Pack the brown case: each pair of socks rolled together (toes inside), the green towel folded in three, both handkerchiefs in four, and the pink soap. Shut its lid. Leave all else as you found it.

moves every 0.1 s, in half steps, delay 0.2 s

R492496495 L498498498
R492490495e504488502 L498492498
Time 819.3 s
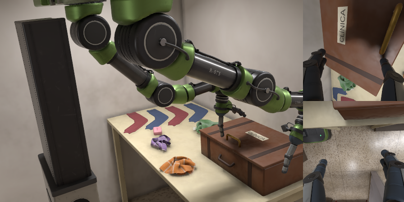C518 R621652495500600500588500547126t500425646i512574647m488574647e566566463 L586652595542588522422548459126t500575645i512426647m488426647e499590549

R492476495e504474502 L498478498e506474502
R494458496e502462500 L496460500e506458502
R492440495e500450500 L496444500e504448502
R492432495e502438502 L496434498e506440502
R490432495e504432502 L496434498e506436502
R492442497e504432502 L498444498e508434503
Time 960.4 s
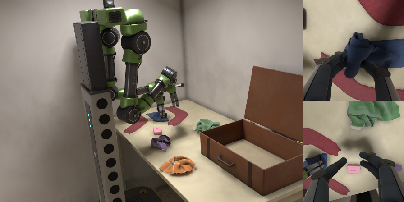C518 R523657701515598508514506401030t500476645i512523646m488523646e456639629 L499695754505599485470516594011t500514645i512485646m488486646e415641745

hold
hold
hold
hold
hold
hold
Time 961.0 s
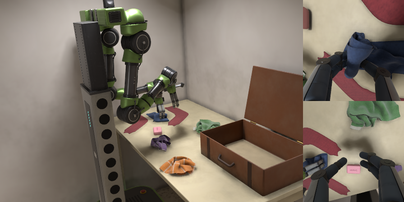C518 R523657701516598508514506401030t500476645i512523646m488523646e456639629 L499696754507597477471524593011t500513645i512485646m488485647e414641744

L498502500
hold
hold
L498500500
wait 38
R498494500
R498488500e502492502 Le500492500
R498480500e500482500 Le500482500
R500472500e500470500 L498502500e500470500
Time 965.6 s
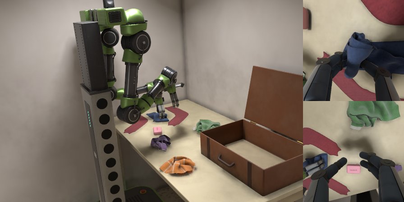C518 R522656701515598508514506401030t500476645i512523646m488523646e456639629 L499696754507597477471524593011t500513645i512485646m488485647e414641744

R498464498e500462500 Le500462500
R498458498e500456500 Le500456500
R498452498e500452500 Le502452500
R498450500e500448500 Le504448500
R498446500e500446500 Le504446500
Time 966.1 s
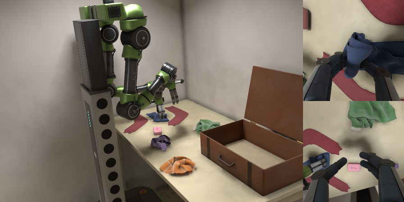C518 R523649701515598508514506401030t500476645i512523646m488523646e456632629 L499696754507597477471524593011t500513645i512485646m488485647e414634744

R498446500e500446500 Le506446500
R498446500e500446500 Le508448501
R500450500e500450500 Le508450501
R500454500e500454500 L498498498e508456501
R500462500e500460500 Le508462501
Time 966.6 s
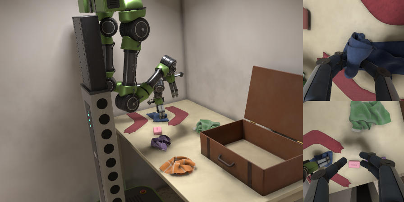C518 R522638701515598508514506401030t500476645i512523646m488523646e456621629 L499696754507597477471524593011t500513645i512485646m488485647e415623744

R498468500e500468500 Le506470500
R498476498e500476500 L500498500
hold
R498492498
R498496500
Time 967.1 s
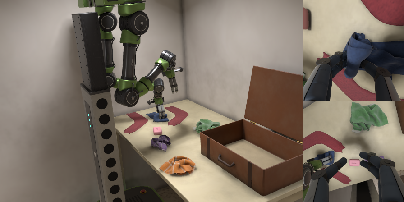C518 R523632701515598508514506401030t500476645i512523646m488523646e456615629 L499696754507597477471524593011t500513645i512485646m488485647e417617744

hold
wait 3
L498498502502500500500t500495499i500504499m500504499
L498496504504500502500t500504500i500497500m500497500
L498494506508500503500t500515501i500487501m500487500
L497494508510500503500t500520500i500483500m500483499
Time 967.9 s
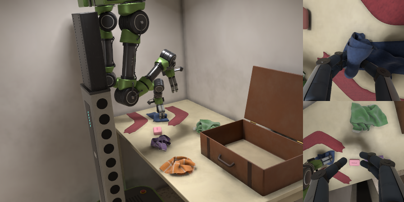C518 R523632701516598508514506401030t500476645i512523646m488523646e456614629 L499696754507597477471524593011t500513645i512485646m488485647e417617744

L497496508512500503500t500517500i500485500m500485500
L497496508512500503500t500509500i500492500m500492500
L497494508512500503500t500503500i500497500
L496494506512500503500
L496494506512500505500
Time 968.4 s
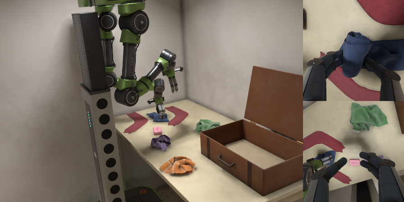C518 R523632701516598508514506401030t500476645i512523646m488523646e456614629 L499695756505598483471518594049t500534645i512467647m488468647e417617744

L496492504512500505500
L498490504512500503500
L498488502512500503500
L500484502510500503500
L498478500508500503500
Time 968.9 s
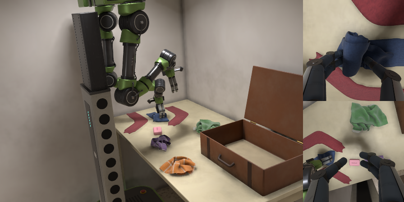C518 R523632701515598508514506401030t500476645i512523646m488523646e456614629 L498694757502600491470509595050t500535646i512467647m488467647e418617745

L500464496510500503500
L501452490510500503500
L503446484508500501500
L504448480506500499500
L504452478504500496500
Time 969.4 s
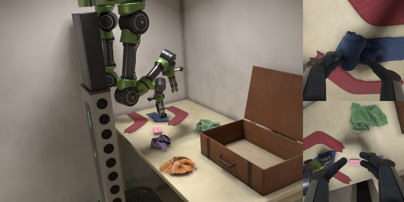C518 R523632701515598508514506401030t500476645i512523646m488523646e456614629 L498687757500600499470501595050t500535646i512467647m488467647e418617746

L504456478502500494500
L503468484
L501482492
hold
hold
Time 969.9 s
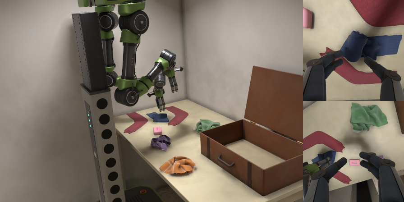C518 R523632701515598508514506401030t500476645i512523646m488523646e456614629 L499679753503600502470499595050t500535646i512467647m488467647e418617746

hold
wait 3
L499512492508508503500t500496500i500505500m500504500
L499528484516514505500t500495500m500505500
L500540478521520508500t500495500i500505500m500505500
L500544476525524508500t500498500m500502500
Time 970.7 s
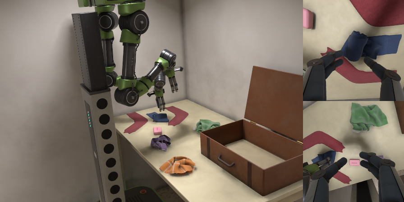C518 R523632701516598508514506401030t500476645i512523646m488523646e456614629 L499680752502600505473496596045t500532646i512470647m488470647e418617747

L500544476525524508500t500494499i500505499m500504499
L500544476523524508500t500498500i500502500m500502500
L499540484516516505500i500500499m500501500
L499538490i500499500
L498536498t500501500m500499500
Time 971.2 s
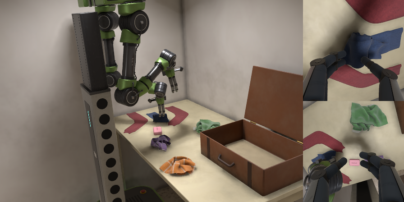C518 R523632701515598508514506401030t500476645i512523646m488523646e456614629 L500688748498598520488480597036t500527645i512474646m488474646e423617747

L498536498
L498534500500500500500
L498532500
L498524500
hold
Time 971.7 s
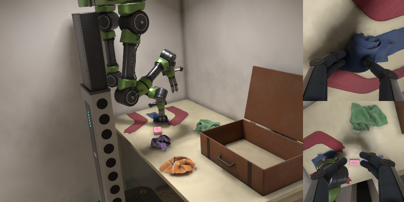C518 R523632701516598508514506401030t500476645i512523646m488523646e456614629 L500696748498597523490477597038t500528645i512473646m488473646e426618746

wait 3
L498500502t500499500i500501500m500501500
L498502504t500496500i500504500m500505500
L498502506498500500500
L498502506t500496500i500504500m500505500
L498502506496500500500t500496500i500504500m500505500
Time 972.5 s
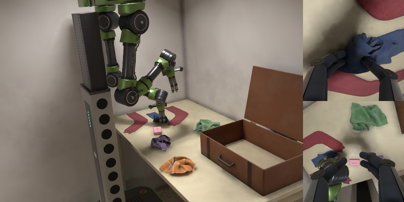C518 R523632701515598508514506401030t500476645i512523646m488523646e456614629 L500698748498597523490477597034t500526645i512475646m488475646e426618746

L498502506t500496500i500504500m500505500
L498502506t500496500i500504500m500505500
L498502506t500496500i500504500m500505500
L498502506498500500500t500496500i500504500m500505500
L498502506496500500500t500496500i500505500m500506500
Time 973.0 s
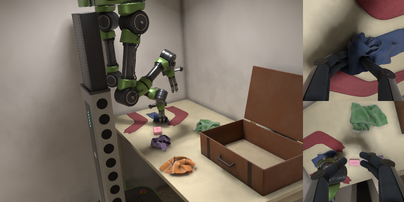C518 R523632701516598508514506401030t500476645i512523646m488523646e456614629 L500698749498598521490479597024t500522645i512481646m488481647e426618746

L498504506t500495500i500505500m500506499
L498504506i500505500m500506499
L498504506t500501500i500505500m500506499
L498504506496500500500t500501500i500505500m500506500
L498504506i500506500m500506500
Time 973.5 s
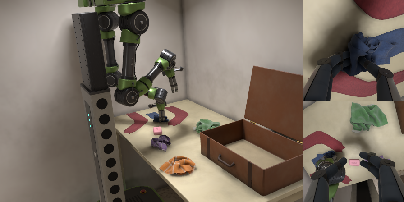C518 R523631701516598508514506401030t500476645i512523646m488523646e456614629 L500698750498598520490480597015t500519645i512486647m488487647e425618746

L497504508i500506499m500506499
Li500507499m500507499
Li500507499m500507499
Lm500507499
Li500507499m500507499
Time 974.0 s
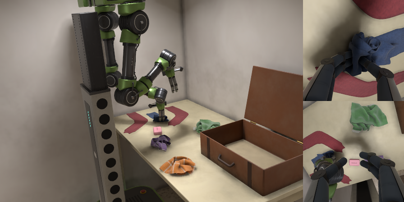C518 R523631701516598508514506401030t500476645i512523646m488523646e456614629 L500698751499598519490481598011t500520645i512492647m488492648e424618746

Lt500498499i500504498m500504498
Lt500492498i500507497m500507497
Lt500487496i500510495m500510495
Lt500486495i500511494m500511494
Li500511495
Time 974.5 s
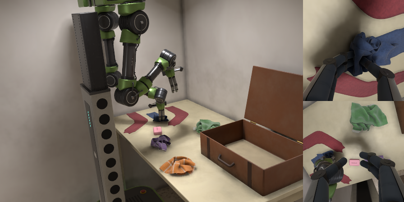C518 R523631701516598508514506401030t500476645i512523646m488523646e456614629 L500698751499598519490481598007t500520645i512496646m488496647e424618746

Lm500510495
L496504500
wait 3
L496496504484498499500
L495490508472494498500
L495482512460492497500
L495478514458490497500
L492466519462488495500
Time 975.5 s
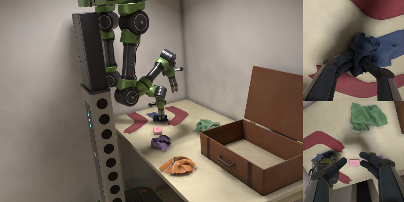C518 R523632701515598508514506401030t500476645i512523646m488523646e456614629 L499697752499600507488492599006t500519644i512496647m488497646e421617746

L488458527470484496500
L485456537476482494500
L482460543480482494500
L482468547482482495500
L480478550484484497500
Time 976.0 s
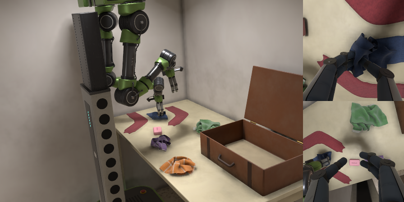C518 R523631701515598508514506401030t500476645i512523646m488523646e456614629 L497689757503599486478515596005t500519644i512496647m488497646e414617744

L480486550484484495500
L482494551482484495500
L482502549482482495500
L482510547482482495500
L483516541485482493500
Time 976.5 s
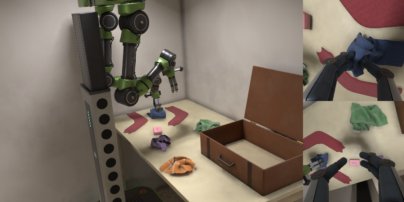C518 R523631701516598508514506401030t500476645i512523646m488523646e456614629 L494686767509596474467528590005t500519644i512496647m488497646e413616740

L485522533485484493500
L488524525485490493500
L493526517485494493500
hold
L498510504
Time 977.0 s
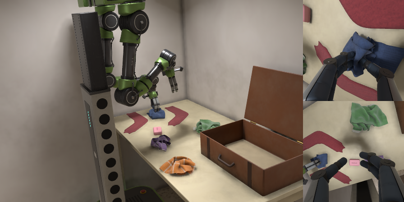C518 R523631701516598508514506401030t500476645i512523646m488523646e456614629 L491690773516592465461539584005t500519644i512496647m488497646e414616738

hold
hold
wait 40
L498500502504500502500t500490497i500508496m500508496
L498500506510500505500t500496499i500498498m500498498
L495502508514500505500t500503501i500486500m500485500
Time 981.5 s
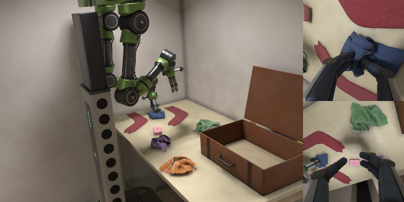C518 R523631701516598508514506401030t500476645i512523646m488523646e456614629 L491692774518591462461542582005t500518644i512496647m488496646e415616737

L495502508515500507500t500507501i500482500m500481500
L496502506515500507500t500508501i500483500m500482500
L496500506513500507500t500505501i500490500m500490500
L496500506512500505500i500496500m500497500
L498500506510500505500
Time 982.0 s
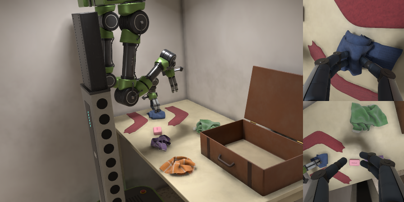C518 R523632701516598508514506401030t500476645i512523646m488523646e456614629 L490693776514595471459532585030t500525645i512477646m488477646e415616738

L498500504510500503500t500499500
L498498504510500503500t500496499i500503500m500502500
L496488504512500503500t500499500i500501500m500500501
L496476504512500503500
L496466504512500501500m500499500
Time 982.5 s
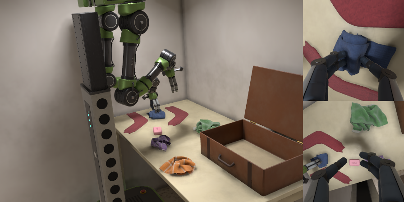C518 R523632701516598508514506401030t500476645i512523646m488523646e456614629 L490693777511597477458525587031t500525645i512476646m488476646e414616738

L496462500512500501500t500501500
L503460486514500503500
L510458471518500503500
L517456459520500506500
L520456455520498506500
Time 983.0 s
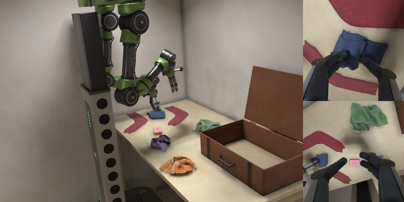C518 R523632701516598508514506401030t500476645i512523646m488523646e456614629 L489687777509598486458517589031t500525645i512477646m488476646e412616739

L520456453520498506500
L520458455518498505500
L513470467514500503500
L508482481
hold
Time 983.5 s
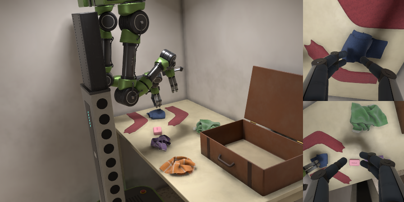C518 R523632701516598508514506401030t500476645i512523646m488523646e456614629 L494677768505600501457502590032t500525645i512477646m488476646e413616744

hold
hold
L502516498506510504500t500505500i500495500m500496500
L506534497513520509500t500508500i500491500m500492500
L508548495519528512500
